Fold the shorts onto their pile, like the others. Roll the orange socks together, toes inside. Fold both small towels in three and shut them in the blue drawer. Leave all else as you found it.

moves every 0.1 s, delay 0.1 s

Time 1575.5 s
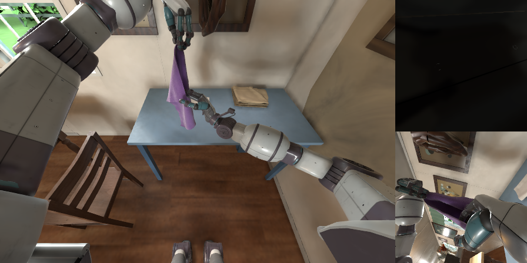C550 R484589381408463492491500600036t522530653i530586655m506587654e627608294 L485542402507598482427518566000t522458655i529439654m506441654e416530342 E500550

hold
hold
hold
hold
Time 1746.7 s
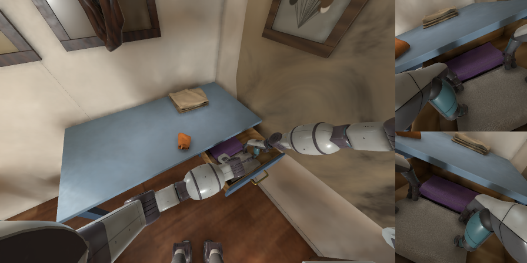C550 R593707374488597479451513586042t521529653i530591655m506591654e644563303 L551708351525597499549486414042t521472653i530411654m506408654e447648278 E500550

R502501496t500495500i500505500m500508501 L502501497t501506500i500493500m500493501
R502501497t500493500i500508499m500510500 L502501498t500508500i500493500m500490501
Rt500492500i500505500m500511500 Lt500507500
Rm500510500 Lm500493500
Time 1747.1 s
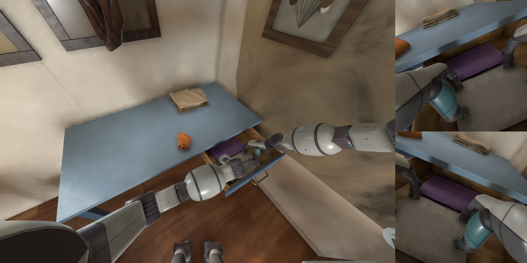C550 R594707373488597479451513586055t521522653i529597654m506598654e645562302 L552707349525597499549486414056t521479653i530404654m506401654e447648277 E500550

hold
Ri500499500m499504501 Lm500496501
Lm500497501
R500500501m499501501 L499500501m500498501
R500496501499499500500 L499496501500499500500m500499501
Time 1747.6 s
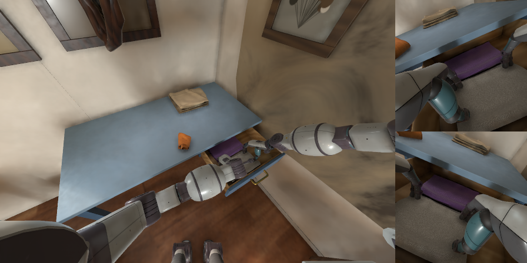C550 R594707373488597479451513586065t521517653i529600655m506604654e645562302 L552707349525597499549486414064t521483653i530401654m506397654e447648277 E500550

R500491502500499500500m500500501 L499491501
R500487502501499501500 L499487502501500500500m500500501e497498505
R500484502502500502500m500498501 L499484502502500500500m500501500e497497506
R500483501503500502500m500496500 L499482501502500501500m500503499e498497506
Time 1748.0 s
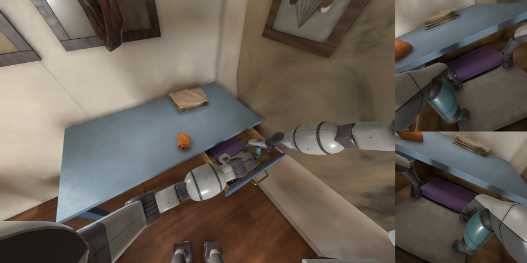C550 R593704373488597479450512586065t521517653i529600654m505604655e646560301 L552704349525597499550487414064t521483653i530401654m506397655e447648277 E500550

R500480500504500502500i500499500m500497499 L499478501502500501500m500503499
R501478498505501503500t500502500 L498475501503501502500
R500474498506501503500t500506500i500496500m500499499 L495471500504501503500
R500469498507502503500t500501500i500499500 L493466498505502503500m500501500e492496509
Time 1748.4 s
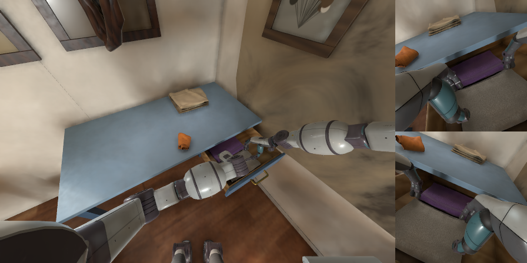C550 R593697373486598483450507586063t521517653i529599654m505600655e651556296 L551697350524597502550490414063t521483653i530401654m506399654e446647279 E500550

R500467497508502504500t500504500i500497500m500498500 L491462498505502503500e489494511
R500467497509503504500t500499500i501500500 L488461498506503504500
R500470497509504504500t500502500i500498500m501500500 L486463498506504504500
R500475497509504503500t500499500i501500500m500498500 L485469497505504504500
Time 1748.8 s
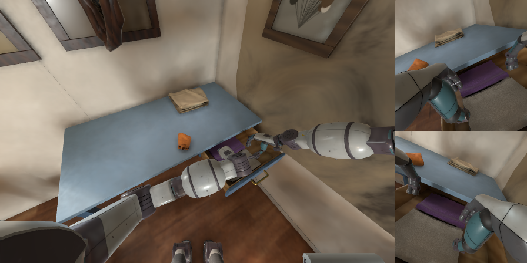C550 R593683373481598496453494588057t522520653i530596655m506598654e659551285 L547680350519598510547500412062t521483653i530401654m506400654e442645283 E500550

R500482496509504503500t500501500i500499500 L484474498505504503500e482494508
R499487496508504503500t500502500i500498500m500499500 L482479499504503502500e480494508
R500492496508504503500t500501500i500499500 L480483499504503502500e477494505
R501493496508505502500 L478485498503504502500e475495502
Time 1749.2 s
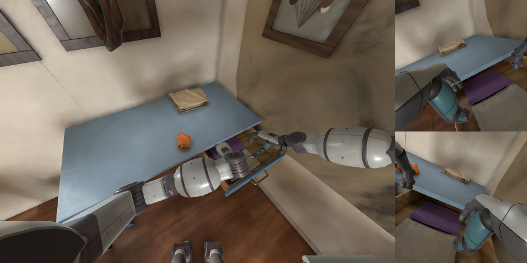C550 R593675372477597509458482589055t522521653i530596655m506597654e664552274 L541669349516597516542508410062t521483653i530401654m506400654e434643286 E500550

R503493495508505502500t500505499i500497500m500498500 L476485498503505502500e472493501
R502493496508505502500t500501500i500499500 L472486497503504501500e468493500
R504495495508506501500t500501500m500500501 L469487497503504501500e465492499
R504495496508506501500t500498500m500498500 L467488497503505501500e462491497
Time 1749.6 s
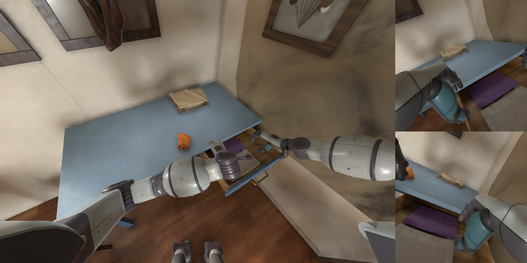C550 R594672371475595521465471589050t522524653i530593655m506596654e667558264 L531663348515597520537513408062t521483653i530401654m506401654e423640286 E500550

R505494496508507501500t499500500i500499500 L465488498503505502500e459488496
R505495495508507501500t500502500i500498500m500499500 L462489497503505502500e456486493
R506496495508507501500t500500501i500499500m500499500 L460490496503505501500e452484491
R506498494507507501500t500501500i500499500 L457492495502505500500e449482488
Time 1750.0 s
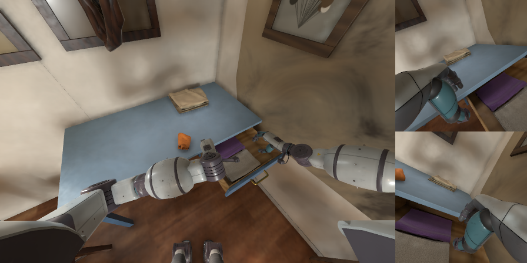C550 R596669370477591533474461588050t521523653i530593655m506594654e668560257 L517658347514596524530519406062t521483653i530401654m506401654e407636284 E500550

R507498495507508500500t500505500i500497500m500497500 L455492496502505500500e446478485
R507497496507508500500t500501500i500499500m500498500 L453492497502506501500e444474482
R508499495507508499500t500503500i500498500m500499500 L450493497502506501500e442469479
R509501494507509499500t500499500i500501500m500499500 L448496495501506500500e440464476
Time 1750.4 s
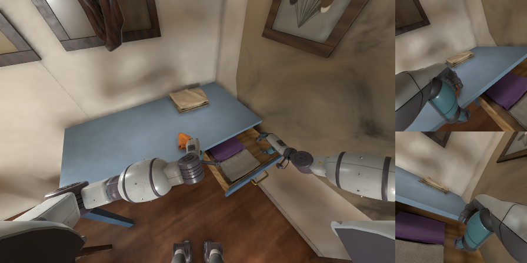C550 R599667369480587545483452586045t521526653i530590655m506592654e669560254 L499654346516595526523522405062t521483653i530401654m506401654e385627279 E500550

R509501494507509499500i499500500m499500500 L447497495501506500500e439459473
R509501494507509499500i499500500m500498500 L445498495501507500500e440453470
R508501495506508499500i500499500 L451499496501506500500e451455472
R505501497503505499500 L471499498
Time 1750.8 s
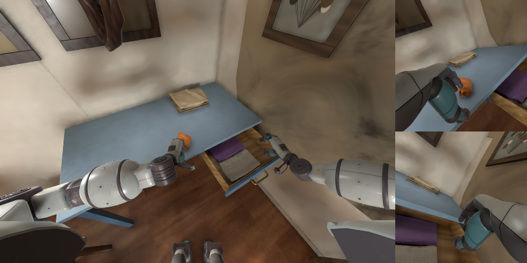C550 R603667367487583555493444583045t521526653i529591655m505592654e669562252 L478653343517595526514524404062t521483653i530401654m506401654e362611268 E500550

hold
hold
hold
L500500500
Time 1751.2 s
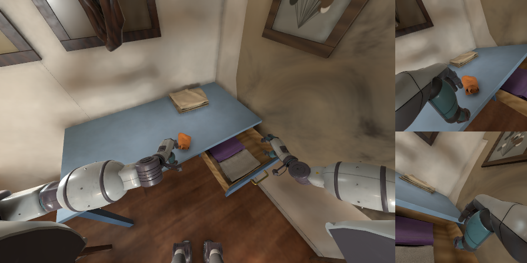C550 R604667366490581557496442581044t521526653i530590655m506590654e669562252 L471653343518595526511524404062t521483653i530401654m506401654e354604264 E500550

hold
R499500499
R499500499 L499501499
L499501500
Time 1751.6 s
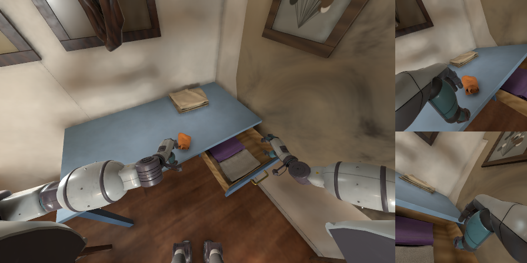C550 R604667366490581557496442581044t521526653i530590655m506590654e669562252 L471653343518595526511525404062t521483653i530401654m506401654e355604264 E500550

hold
hold
hold
R502501481504497500500
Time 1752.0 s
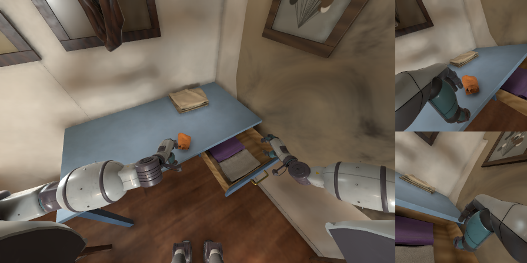C550 R604667366490581557496442581044t521526653i530590655m506590654e669562252 L471653343518595526511525404062t521483653i530401654m506401654e354604263 E500550

R506502463507493500500t500501500
R508505451508491500500
R507505453507490501500
R505507456506490501500
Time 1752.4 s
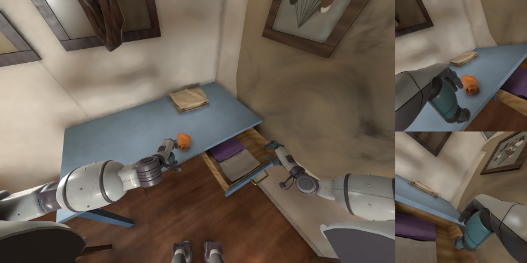C550 R606668353485576563489435576044t521526653i530590655m506590654e671560246 L471653343518595526511525404062t521483653i530401654m506401654e354604264 E500550

R505508461506491501500
R504510464506491501500m500499500
R504510467506492501500
R502511470505493501500e499504501
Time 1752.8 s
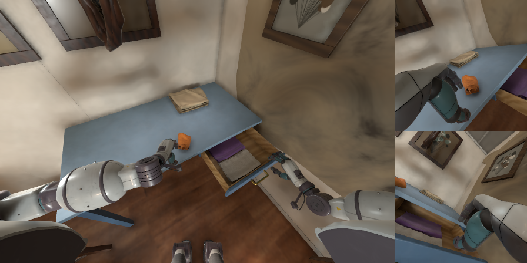C550 R608671337477571567480429568043t521526653i530590655m506590654e672558240 L471653343518595526511524404062t521483653i530401654m506401654e354604263 E500550

R501512473504494501500
R500513478504494501500i500499500
R500517479504494501500
R499520481504495501500
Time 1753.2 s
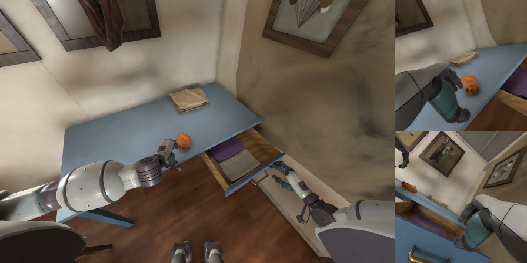C550 R608675327470566569476425561043t521526653i530589655m506589654e671560241 L471653343518595526511524404062t521483653i530401654m506401654e354604264 E500550

R499525482503496501500
R498529485503497501500t500501500m500499500
R499532486503497501500
R498534489503497500500
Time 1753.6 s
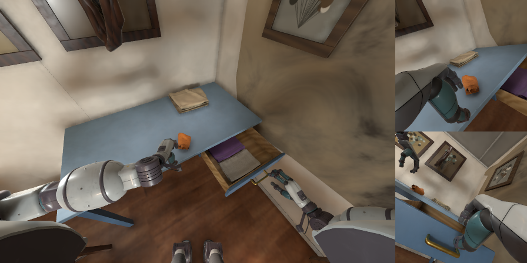C550 R607686320465562571474421556042t521527653i530589655m506589654e669568244 L471653343518595526511524404062t521483653i530401654m506401654e354604264 E500550

R497533492e488529515
R497522495501499500500
hold
hold
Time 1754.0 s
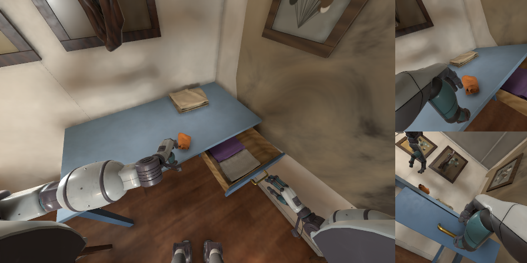C550 R606696318463559571473420553041t521527653i530589655m506588654e665580250 L470653343518595526511525404062t521483653i530401654m506401654e354604263 E500550

hold
hold
hold
R501501501
R502501501
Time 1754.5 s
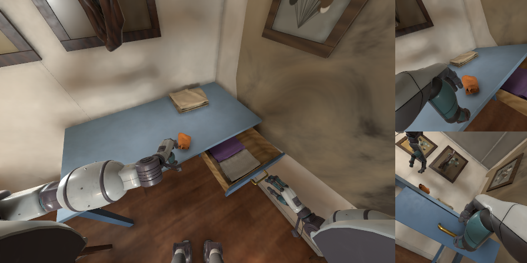C550 R606696317463560571472420553041t522527653i530589655m506588654e665580250 L471653343518595526511525404062t521483653i530401654m506401654e354604264 E500550

hold
hold
hold
R494508509t500501500
R488516518499499500500t500506499i500497500m500499500
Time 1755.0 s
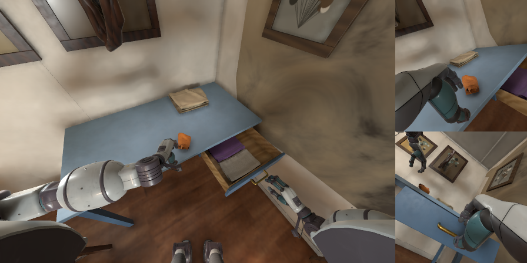C550 R607696318463560571472420553041t522527653i530589655m506588654e665580250 L471653343518595526511525404062t521483653i530401654m506401654e354604264 E500550

R485520521t500502500i500499500
R489517518500499499500t500503500i500496500m500496500
R491514514t500505499i500496499m500498499
R493510512t500501500i500499500m500499500
